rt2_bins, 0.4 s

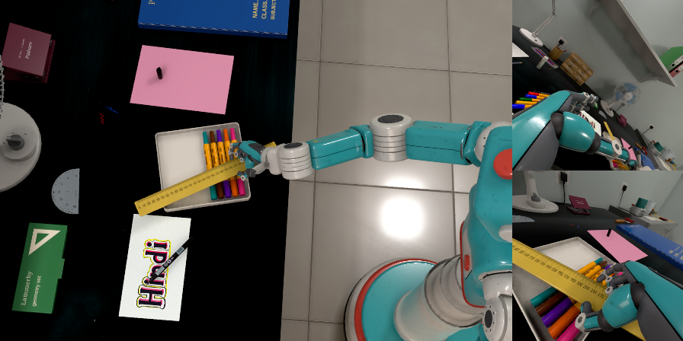R 537 -162 809, 52 29 -81, 49 -87 0, 20, tips 11 9 73, 11 48 74, 4 30 42, -7 28 37, -14 27 34. L 345 235 1006, 42 -89 17, -91 -41 11, 63, tips 10 8 81, 14 -69 82, 3 -70 83, -8 -70 80, -19 -69 68. Camera 483 373 2136, 1 -37 -93, -100 -7 2

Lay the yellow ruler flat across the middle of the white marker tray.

0 135 111 118 128 127 78 237 128 128 128 128 128 128 128 128 128 128 128 128 128 128 128 128 128 128 128 128 128 0 128 128 128 128 128 128 128 128 128 128 128 128 128 128 128
